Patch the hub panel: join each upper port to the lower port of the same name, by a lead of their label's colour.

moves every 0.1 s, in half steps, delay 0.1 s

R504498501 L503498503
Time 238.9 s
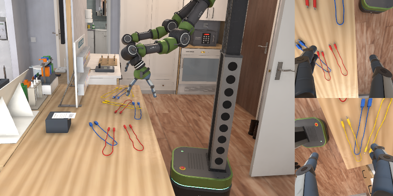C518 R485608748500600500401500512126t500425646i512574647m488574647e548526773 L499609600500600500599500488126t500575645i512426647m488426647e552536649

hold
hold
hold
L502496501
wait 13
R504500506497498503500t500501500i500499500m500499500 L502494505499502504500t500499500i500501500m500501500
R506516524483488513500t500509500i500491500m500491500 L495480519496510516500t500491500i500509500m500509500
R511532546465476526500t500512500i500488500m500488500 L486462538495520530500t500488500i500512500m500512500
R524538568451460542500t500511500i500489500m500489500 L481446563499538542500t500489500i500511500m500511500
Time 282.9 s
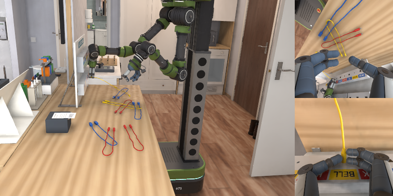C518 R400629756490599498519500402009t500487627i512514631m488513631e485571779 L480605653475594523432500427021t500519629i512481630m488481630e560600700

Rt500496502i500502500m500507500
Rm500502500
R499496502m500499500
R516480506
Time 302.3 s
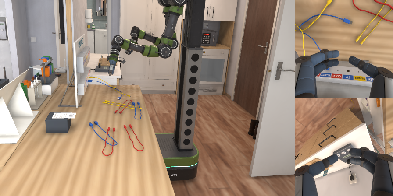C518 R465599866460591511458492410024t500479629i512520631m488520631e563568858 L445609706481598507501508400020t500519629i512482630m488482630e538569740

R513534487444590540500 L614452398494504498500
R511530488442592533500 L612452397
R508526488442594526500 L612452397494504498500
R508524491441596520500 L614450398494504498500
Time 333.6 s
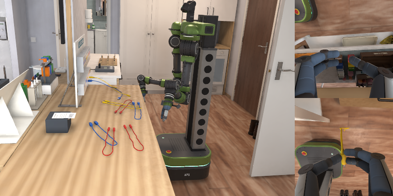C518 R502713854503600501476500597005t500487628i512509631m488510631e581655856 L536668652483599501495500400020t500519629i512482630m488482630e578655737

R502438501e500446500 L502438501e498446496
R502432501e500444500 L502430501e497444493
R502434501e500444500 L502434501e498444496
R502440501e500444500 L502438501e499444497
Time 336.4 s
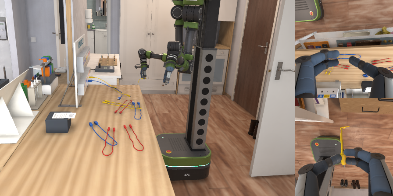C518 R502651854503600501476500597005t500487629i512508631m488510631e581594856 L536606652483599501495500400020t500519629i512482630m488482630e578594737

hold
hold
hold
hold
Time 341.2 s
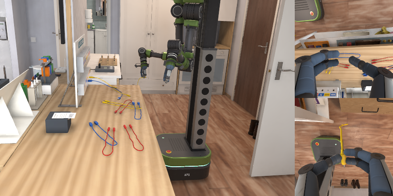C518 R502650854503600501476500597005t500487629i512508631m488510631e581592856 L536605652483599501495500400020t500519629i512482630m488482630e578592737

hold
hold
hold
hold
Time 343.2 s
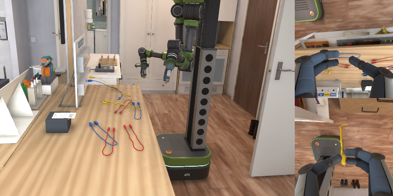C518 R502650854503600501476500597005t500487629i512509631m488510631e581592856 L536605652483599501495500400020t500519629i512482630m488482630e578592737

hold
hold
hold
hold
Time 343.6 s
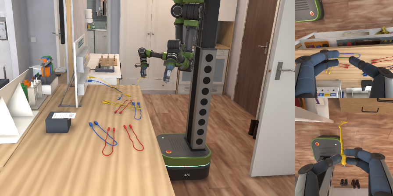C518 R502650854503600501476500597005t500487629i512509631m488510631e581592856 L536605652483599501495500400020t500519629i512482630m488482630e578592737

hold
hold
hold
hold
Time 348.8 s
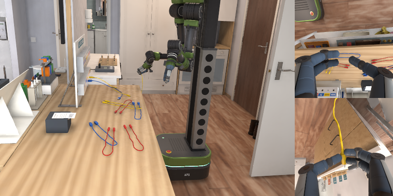C518 R492639856442577527441483421005t500487629i512508631m488510631e589590868 L536605652483599501495500400020t500519629i512482630m488482630e578592737

R453376505453494509500
R453370505442496514500t500507496i500493496m500495498
R453368505440492518500t500508495m500494497
R455366503441486520500t500509494i500492495
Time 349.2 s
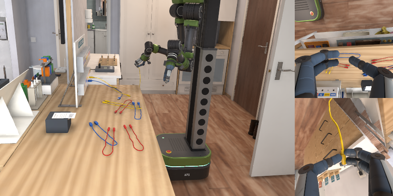C518 R484622855438578508448467421005t500487629i512508631m488510631e589590864 L536605652483598501495500400020t500519629i512482630m488482630e578592737

R456366504443478524500t500508495
R459366504448470528500
R463366504454464532500
R466366504461458537500
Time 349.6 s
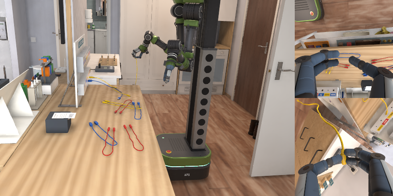C518 R477601855431569477461438432004t500488628i512509631m488510631e585591858 L536605652483598501495500400020t500519629i512482630m488482630e578592737

R473366504468452541500
R478364504474446545500
R486362503481442550500
R492362502489438553500
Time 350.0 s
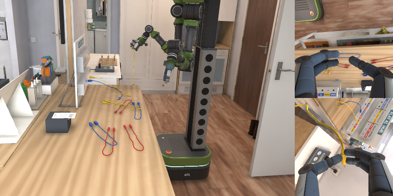C518 R471579854429547448492420440004t500488628i512508631m488510631e576592856 L536605652483598501495500400020t500519629i512482630m488482630e578592737

R500362500494436556500
R507364500499434559500
R517366497505434561500
R522368496508434563500
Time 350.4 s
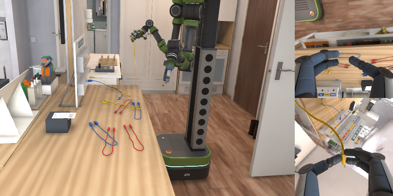C518 R470557854441524423535422449004t500488628i512508631m488510631e563592861 L536605652483599501495500400020t500519629i512482630m488482630e578592737

R529370493513436564500
R534374492517436564500t500507496m500493496
R542376487521438565500
R548378486523442566500
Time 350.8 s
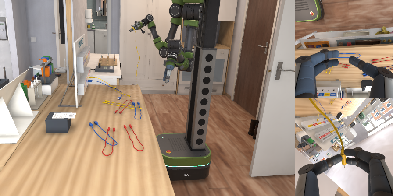C518 R475534852469514406578448466004t500488628i512508631m488510631e545588874 L536605652483598501495500400020t500519629i512482630m488482630e578592737

R551384486524446564500
R551394486526452561500
R548410486525460553500
R541428486522470543500
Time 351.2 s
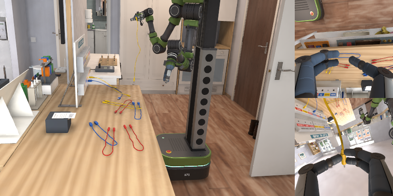C518 R482518850489519402596478485004t500488628i512509631m488510631e534582882 L536605652483599501495500400020t500519629i512482630m488482630e578592737

R528454490513480528500
hold
hold
Rt500505498m500494497
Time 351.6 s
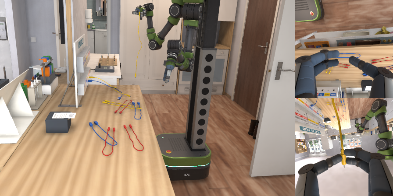C518 R487509848498527404600497497004t500488628i512509631m488510631e526576888 L536604652483599501495500400020t500519629i512482630m488482630e578592738

R504498501t500504499i500493496m500495497
hold
hold
Rt500505497i500494496
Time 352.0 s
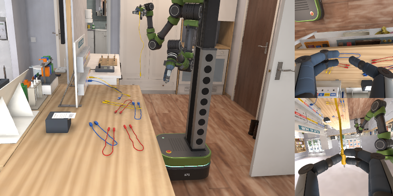C518 R488509848498527404600498498005t500487629i512508631m488510631e526576888 L536604652483599501495500400020t500519629i512482630m488482630e578592738

hold
R504498501
hold
hold
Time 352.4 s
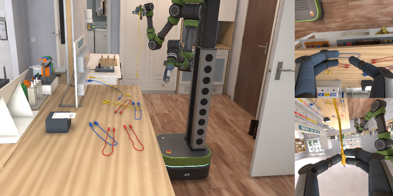C518 R488509848498527404600498498005t500487629i512508631m488510631e526576888 L536604652483599501495500400020t500519629i512482630m488482630e578592737

hold
hold
hold
hold
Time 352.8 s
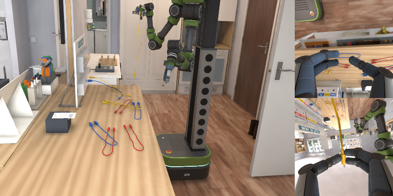C518 R488508848498527404600498498005t500487629i512508631m488510631e526576888 L536604652483599501495500400020t500519629i512482630m488482630e578592737

hold
hold
hold
hold
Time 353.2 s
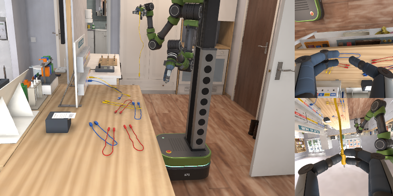C518 R488508848498527404600498498005t500487629i512508631m488510631e526576888 L536604652483599501495500400020t500519629i512482630m488482630e578592737

B501505500
B503514500
R503498495502500501500 B505524499
B506533499
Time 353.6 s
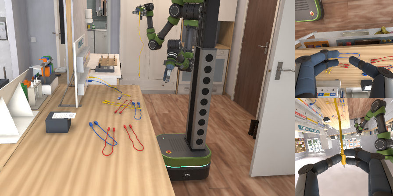C518 R488509847498527404600498498005t500487629i512508631m488510631e526576886 L536604651483598500495499400020t500519629i512482630m488482630e578592735

B508541499
B510548500
B511554499
L502500501 B512559499
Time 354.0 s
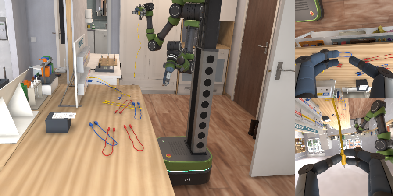C518 R487508828498528404600498498005t500487629i512508631m488510631e524576868 L534604632483598501495500400020t500519629i512482630m488482630e576592717

B513563499
B513565499
B513566498
B513565499
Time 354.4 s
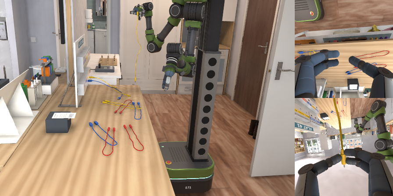C518 R484509801498527404600498497005t500487629i512508631m488510631e522576841 L531604605483599501494500400020t500519629i512482630m488482630e574592690

B513563499
B512559499
B511554499
B509548499
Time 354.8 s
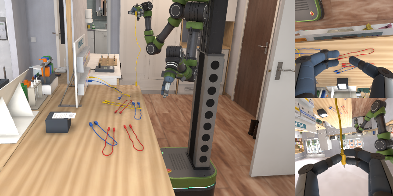C518 R482508772497528404600498497005t500487629i512508631m488510631e520576813 L528605576483598501494500400020t500519629i512482630m488482630e571592662

R503500507 B508541499
B507533499
B505524500
B503515500
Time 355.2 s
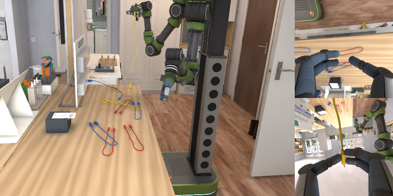C518 R481508753497528404600499497005t500487629i512508631m488510631e519576794 L526605557483598501494500400020t500519629i512482630m488482630e569592643

hold
hold
B500500500
hold
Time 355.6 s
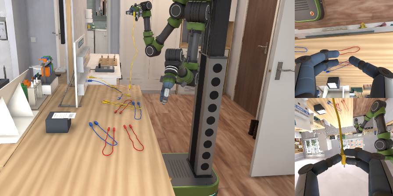C518 R480509750497528404600498497005t500487629i512508631m488510631e519576791 L526605554483599501494500400020t500519629i512482630m488482630e569592639

hold
hold
hold
hold
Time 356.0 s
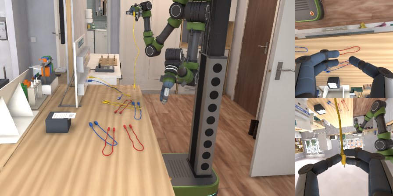C518 R480509750497528404600498497005t500487629i512508631m488510631e519576790 L526605554483599501494500400020t500519629i512482630m488482630e569592639

hold
hold
hold
Rm500496498
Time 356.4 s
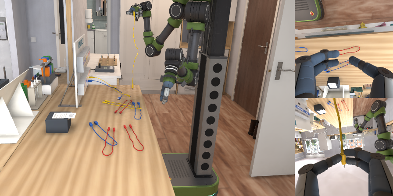C518 R480509750497528404600498497005t500487629i512508631m488510631e519576790 L526604554483599501494500400020t500519629i512482630m488482630e569592639

hold
hold
hold
hold
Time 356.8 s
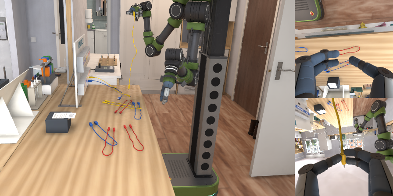C518 R480509750497528404600498497005t500487629i512508631m488510631e519576790 L526605554483599501494500400020t500519629i512482630m488482630e569592639

hold
hold
hold
hold
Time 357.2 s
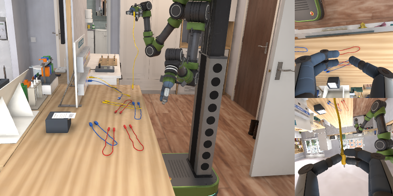C518 R480509750497528404600498497005t500487629i512508631m488510631e519576790 L526605554483599501494500400020t500519629i512482630m488482630e569592639

hold
hold
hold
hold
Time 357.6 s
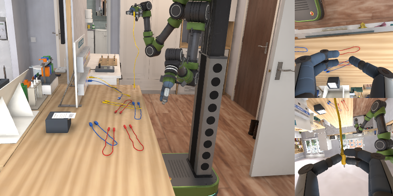C518 R480509750497528404600498497005t500487629i512508631m488510631e519576790 L526605554483599501494500400020t500519629i512482630m488482630e569592639

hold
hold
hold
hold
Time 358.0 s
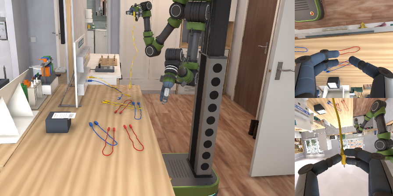C518 R480509750497528404600498497005t500487629i512508631m488510631e519576790 L526605554483599501494500400020t500519629i512482630m488482630e569592639

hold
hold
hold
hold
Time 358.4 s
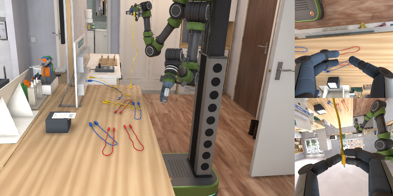C518 R480509750497528404600498497005t500487629i512508631m488510631e519576790 L526605554483599501494500400020t500519629i512482630m488482630e569592639

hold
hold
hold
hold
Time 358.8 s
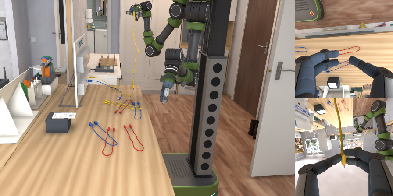C518 R480509750497528404600498497005t500487629i512508631m488510631e519576790 L526605554483599501494500400020t500519629i512482630m488482630e569592639

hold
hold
R496524509495510492500
R489552517490520482500
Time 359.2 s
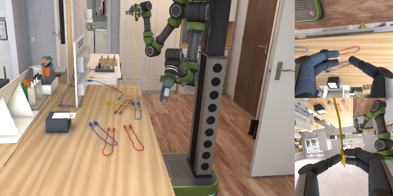C518 R480509750497528404600498496005t500487629i512508631m488510631e519576790 L526605554483599501494500400020t500519629i512482630m488482630e569592639

R481582528484534473500
R476598537485544469500
R472608544487552465500
R468612549491558466500t500506497i500493496
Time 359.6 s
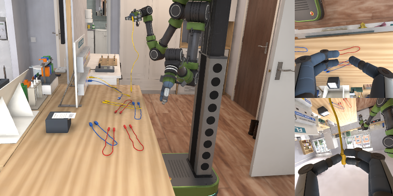C518 R477519754486522404597486482005t500487629i512508631m488510631e530583784 L526605554483599501494500400020t500519629i512482630m488482630e569592639

R465612554497560465500t500507496i500493495
R462610559501560465500t500508496i500492495m500494497
R460606562507558467500t500508495
R457604563512556467500
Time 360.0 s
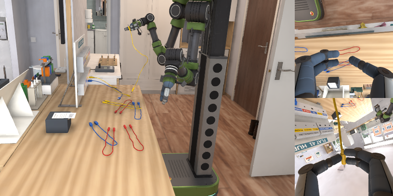C518 R470537762460524411583467454005t500487628i512508630m488510631e544589774 L526605554483598501494500400020t500519629i512482630m488482630e569592639

R455602561518554469500
R453602558521550468500
R450602555524546468500
R447602552526542467500
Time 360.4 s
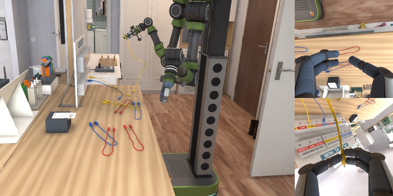C518 R462553772442538428559459430004t500488628i512508630m488510631e550591768 L526605554483599501494500400020t500519629i512482630m488482630e569592639

R444602549529538466500
R443604544532534466500
R439606539535530465500
R436606532537526465500
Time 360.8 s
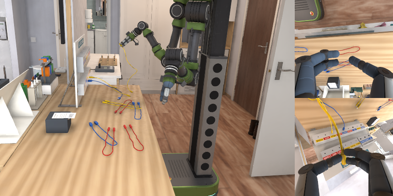C518 R453571780437558448535462414004t500488628i512508630m488510631e549591766 L526605554483599501494500400020t500519629i512482630m488482630e569592639

R434608524538522463500
R433606518540518461500
R431608515541514460500
R430606509541510460500
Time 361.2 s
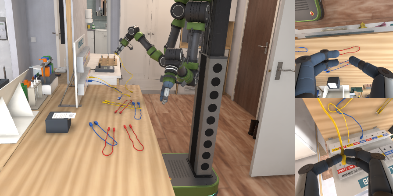C518 R442589785446579470517475405004t500488628i512508630m488510631e543590765 L526605554483599501494500400020t500519629i512482630m488482630e569592639

R428608503540506457500
R426606500537502455500t500507497i500491494
R426606497532498451500
R427602495524496449500
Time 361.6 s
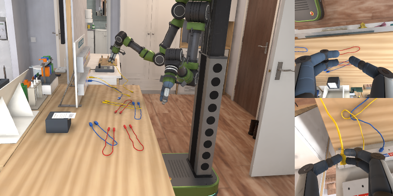C518 R431607787466593490509493401004t500488628i512508630m488510631e530587764 L526605554483599501494500400020t500519629i512482630m488482630e569592639

R434594495515496448500
R440580497506498451500
R441556495501498465500
R437536495
